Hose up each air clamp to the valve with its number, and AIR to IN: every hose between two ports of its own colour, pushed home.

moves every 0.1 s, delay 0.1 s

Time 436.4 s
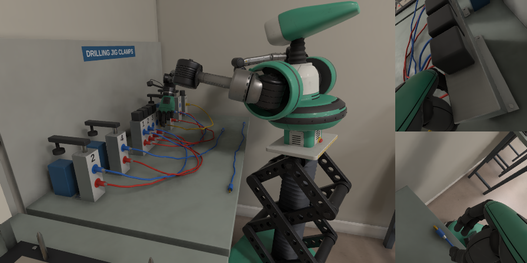C520 R566575582474596506596526503025t515527624i523566625m506567625r490540566l479539559e634514591 L456591529491597521507479598007t509460622i520440626m508437627r490457556l478459551e491524466

L507502498499500498500t510467483i500522491m497522489
L506502499
hold
Lt507466482i494522490m501521489
Lt506468484i494520491m501519490
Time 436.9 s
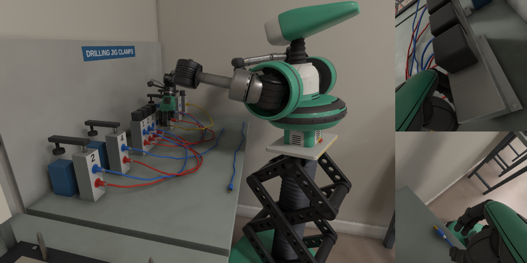C520 R566574582474596506596526503025t515527624i523566625m506567625r490540566l479539559e634514591 L458591528493598521507480598005t513462623i526442626m504441626r490457556l478459551e491524466

Lt505477490i493514494m502513493r500501502l501500501
Lt502495498i493501498m501501498r500501504l501501503
Lt499509500i497493499m500492499r500502508l501502507
Lt500511500i498491499m500491500r500501505l500502505
Lt500511501i498491500m500491501
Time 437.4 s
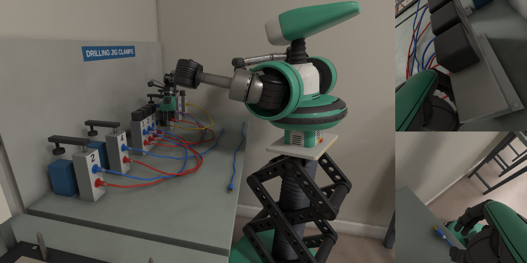C520 R566574582474596506596526503025t515527624i523566625m506567625r490540566l479539559e634514591 L458591528493598520507480598009t515464623i525440625m506440624r490459560l479460554e491524466

Lt500506501i499496501m499496501r500500502l500500502
Lt500501501m500500501
Lm500501500r500500502
Li500501500r500500502l501500502
L500498499
L502492499
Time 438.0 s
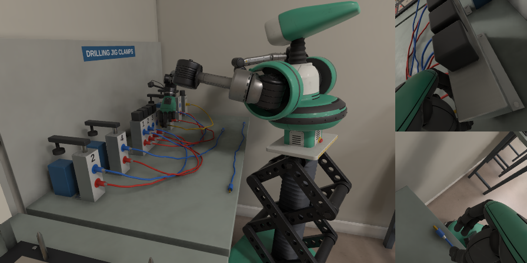C520 R566574582474596506596526503025t515527624i523566625m506567625r490540566l479539559e634514591 L458591528494598520507480598026t515474625i523433626m506433625r490459565l479461559e491524466

L506486498
L513481496
L522479494
L531483492e498485487
L538488490
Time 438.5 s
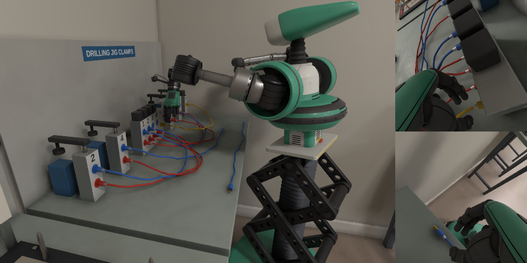C520 R566574582474596506596526503025t515527624i523566625m506567625r490540566l479539559e634514591 L465583526493598521507480598025t515473625i523433626m506433625r490459566l479461560e490520462

L541492489
L539492489e500489490
L525496492e501491494
Le501495498
hold
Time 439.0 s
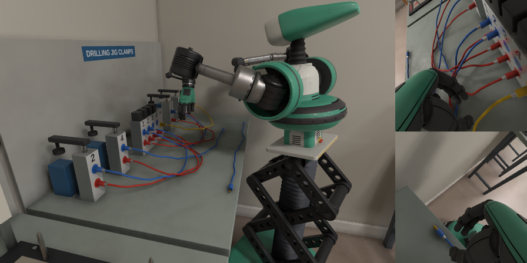C520 R566574582474596506596526503025t515527624i523566625m506567625r490540566l479539559e634514591 L482580522493598521507480598025t515473625i523433626m506433625r490459566l479461560e490514456

hold
hold
L501500500
R503499502500504500500 L506500502500504501500
R508500508500511500500 L513502507499512501500
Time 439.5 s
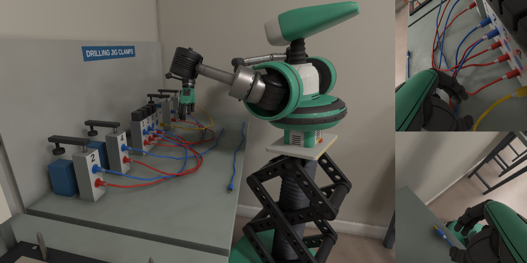C520 R566574582474596506596526502025t515527624i523566625m506567625r490540566l479539559e634514591 L482580522493598520507480598025t515473625i523433626m506433625r490459566l479461560e490514456

R511500513500517500500 L519503510498517502500
R513500514500519500500 L522503511498519503500
R513500513500520500500 L522503511499519503500
R512500513500519500500 L521503511499519502500
R511500513500519500500 L521503511499519502500
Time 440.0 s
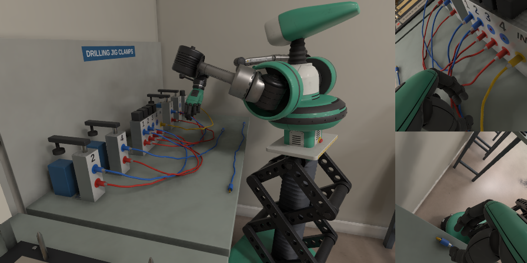C520 R572575589477596514592526472025t515527624i523566625m506567625r490540566l479539559e639516592 L492582527495598519538484591025t515473625i523433626m506433625r490459566l479461560e492513461

R512500513500519499500 L521503511499519502500
R512500513500519499500 L522503511499520502500
R512500514500519500500 L522503511499520502500
R509499511500515500500 L522502510499519503500
R505499505 L521502510498519503500e508493511
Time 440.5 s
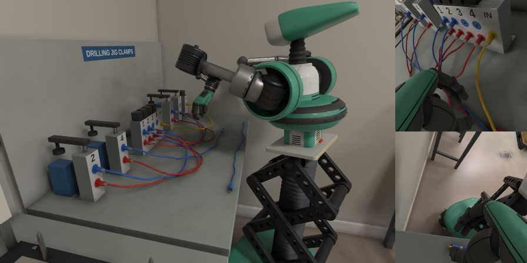C520 R578575597483596521578526443025t515527624i523566625m506567625r490540566l479539559e645519592 L503584534498598518568488572025t515473625i523433626m506433625r490459566l479461560e495512467

L521502511498519502500
L521501511499519502500
L522500511499519502500
L522501511499519502500
R500500500 L521503511499519502500
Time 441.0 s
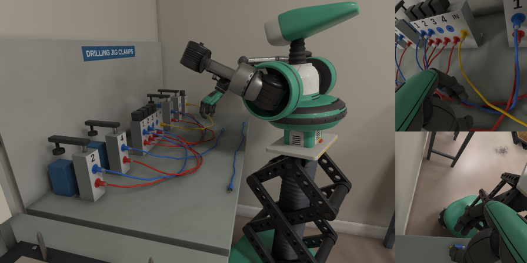C520 R579574597484596521576526440025t515527624i523566625m506567625r490540566l479539559e646519592 L515584539499599515589494545025t515473625i523433626m506433625r490459566l479461560e499509473

L521505510499519503500
L520507510499519503500
L520509510499519502500
L519511509499519502500
L518512509499519502500
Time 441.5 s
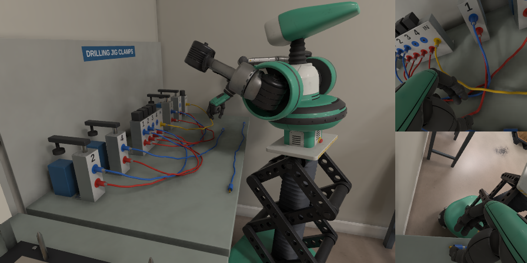C520 R579575597484596521576526440025t515527624i523566625m506567625r490540566l479539559e646519592 L525588545500599513599499512025t515473625i523433626m506433625r490459566l479461560e502509479

L518513509499519502500
L518513509499519502500
L514510506499515502500
L507505503499508501500
hold
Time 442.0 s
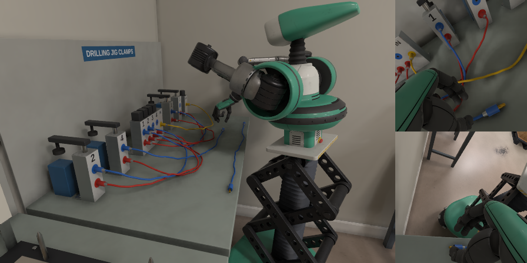C520 R579575597484596521576526441025t515527624i523566625m506567625r490540566l479539559e646520592 L534594549499599510598503481025t515473625i523433626m506433625r490459566l479461560e505511484

hold
hold
L505519511
L508537520
L507536516
L503523507e504519510
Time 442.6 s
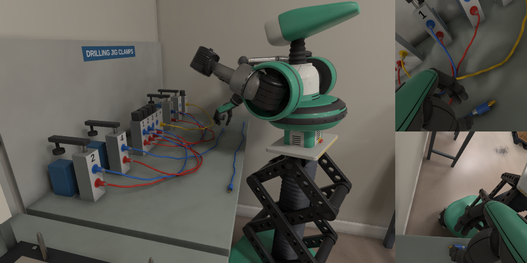C520 R579574597484596521576526441025t515527624i523566625m506567625r490540566l479539559e646519592 L535602553500600510598502480025t515473625i523433626m506433625r490459566l479461560e508516489

Re500497499 L500515501e500515504
L499510499e497514501
L500505499e498508500
Le499505500
hold
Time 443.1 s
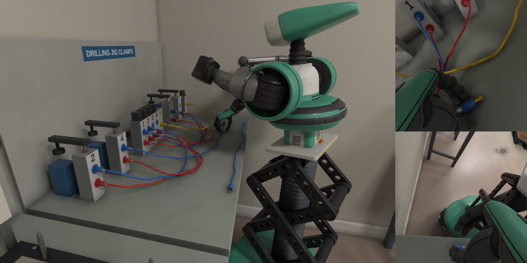C520 R579574597484596521576526441025t515527624i523566625m506567625r490540566l479539559e646519591 L536610555500599510598502480025t515473625i523433626m506433625r490459566l479461560e508523492

hold
Lt500497500i500504500m500503500
Lt500495500i500506500m500505500
Li500506500
L499502500t500494499i500507499m500505500
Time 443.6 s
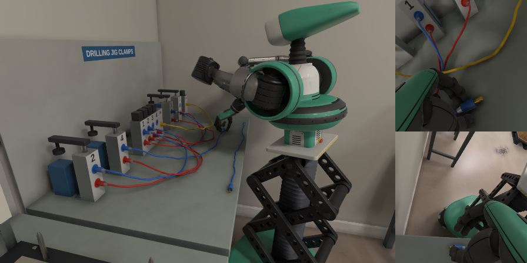C520 R579575597484596521576526440025t515527624i523566625m506567625r490540566l479539559e646519591 L536610555500599510598502480019t515471625i523437626m506437625r490459566l479461560e508524491

Lt500494499i500506499m500505500
Lt500495500i500506500
Lt500500499i500500499m500504500
Lt500500499i500499499m500502500
Lt501488496i499506497m500504498r500500499l500500499
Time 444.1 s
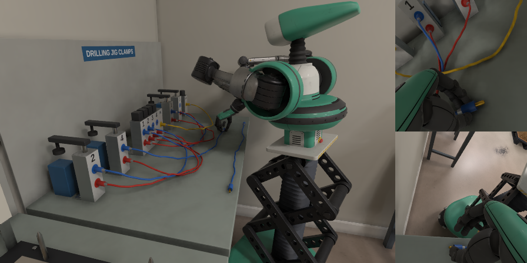C520 R579575597484596521576526441025t515527624i523566625m506567625r490540566l479539559e646519591 L536610556500599510598502480012t515469625i524442626m506442625r490459566l479461560e508524491

Lt502476492i498512496m499508496r500500497l500500497
Lt503470488i497516495m499511494
Lt503472489r500500497l501500497
Lr500500497l501499498
Lm499512495l501499498
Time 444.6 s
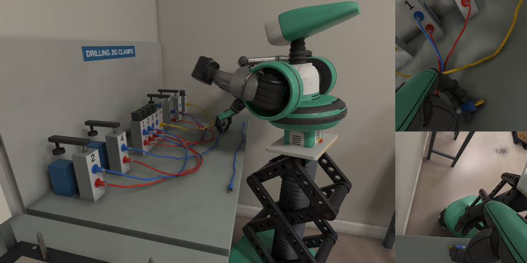C520 R579575597484596521576526441025t515527624i523566625m506567625r490540566l479539559e646519591 L536610556500599511598502480009t515466624i524442626m506443624r490459562l479461556e508524491

Lt504472489r500500497l500500498
hold
Lt504472488i497516494m500512494r499500497l500500498
L500498499
L500494499
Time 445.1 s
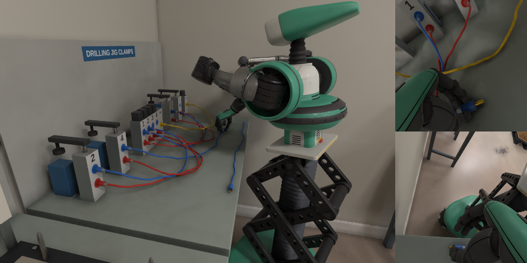C520 R579575597484596521576526440025t515527624i523566625m506567625r490540566l479539559e646519591 L536610556500599511598502480009t515466624i524442626m505443625r490459558l479460553e508524491

L500486500t504471488m500513494r500499498l500499498
L498479500
L490473498501497500500
L480471496502492499500
L473475496503487498500i496517493m498514493r500498499l500499500
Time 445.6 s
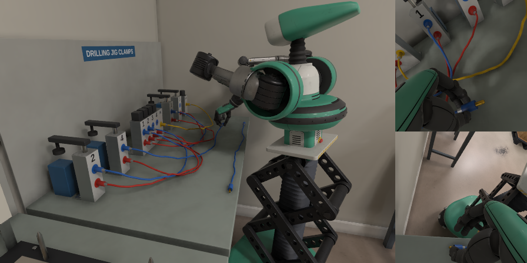C520 R579575597484596521576526440025t515527624i523566625m506567625r490540566l479539559e646519591 L533600555499599511599503483008t515466624i524442626m507442625r490459556l478459551e507519489

L470481495504484497500
L471485495505483497500
L471486495506482497500
L470486495505482497500
L470487495505482497500
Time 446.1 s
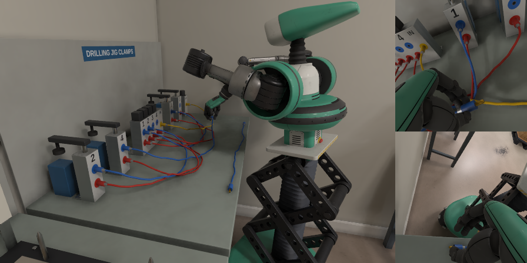C520 R579575597484596521576526440025t515527624i523566625m506567625r490540566l479539559e646519591 L518591552500598520599497513008t515466624i523442626m507443625r490457556l478458551e500516479

L470487495505482497500
L471487494505482498500
L471487492505483498500
L472487489505483497500
L475488484505482497500
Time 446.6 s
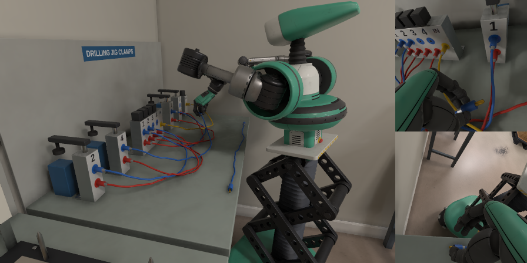C520 R579575597484596521576526440025t515527624i523566625m506567625r490540566l479539559e646519591 L502584549497596529590490543008t515466624i523442626m507443625r490457556l478458551e496515471

L479490479505482497500
L483495474505482497500
L486498471505482497500
L488503470505482497500
L489506469505482497500
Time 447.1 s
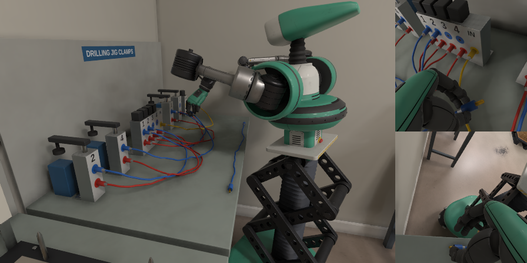C520 R579575597484596521576526440025t515527624i523566625m506567625r490540566l479539559e646519591 L493580537492593537570479568008t515466624i523442626m507443625r490457556l478458551e491515459

L491506468505483497500
L491504468505483497500
L490503469505482497500e496502471
L487502470505482497500
L483501473505482497500
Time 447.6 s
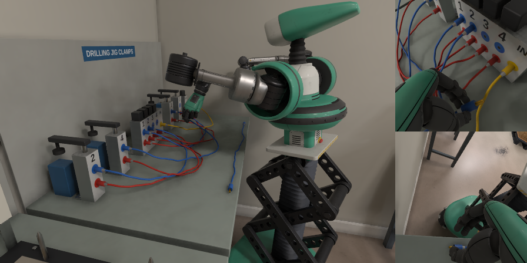C520 R579575597484596521576526440025t515527624i523566625m506567625r490540566l479539559e646519591 L487583520483589542544468584008t515466624i523442626m507443625r490457556l478458551e487518444

L478503477504483497500
L470507486503488498500
L463510495502492499500
L465510502
L472508505
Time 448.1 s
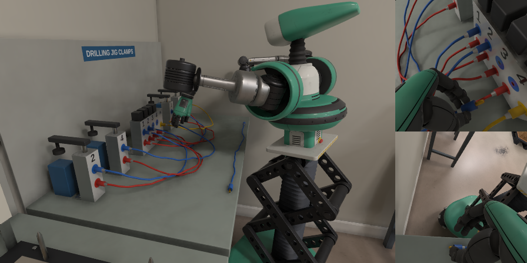C520 R579574597484596521576526441025t515527624i523566625m506567625r490540566l479539559e646519591 L472586512477587544523461589008t515466624i523442626m507443625r490457556l478458551e487522433

L484505504
hold
hold
hold
hold
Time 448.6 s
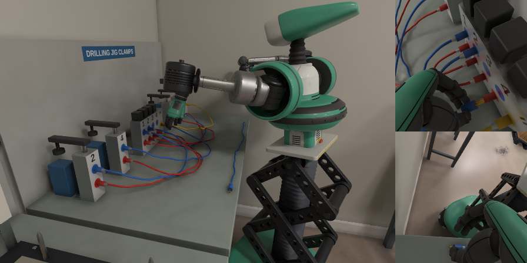C520 R579575597484596521576526441025t515527624i523566625m506567625r490540566l479539559e646519591 L466588513477587543523461589008t515466624i523442626m507443625r490457556l478458551e486523434

hold
L501499500
hold
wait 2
L492501502
L484502503
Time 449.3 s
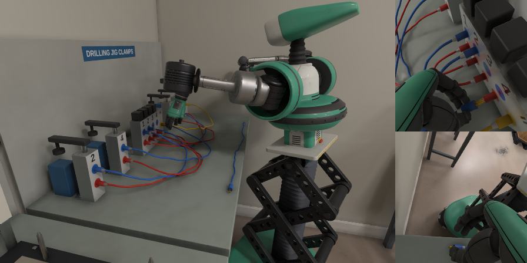C520 R579575597484596521576526441025t515527624i523566625m506567625r490540566l479539559e646519591 L466588514477587543523461589008t515466624i523442626m507443625r490457556l478458551e486523434

L483501503
L487500503
L492500502
L494500501
L496499501
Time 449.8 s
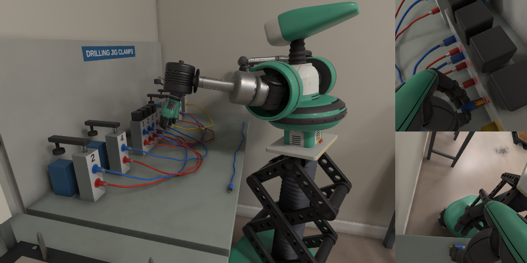C520 R579575597484596521576526441025t515527624i523566625m506567625r490540566l479539559e646519591 L459588515477587543523461589008t515466624i523442626m507443625r490457556l478458551e486524435

L497499501
L497499501501500500500
hold
hold
L500499500
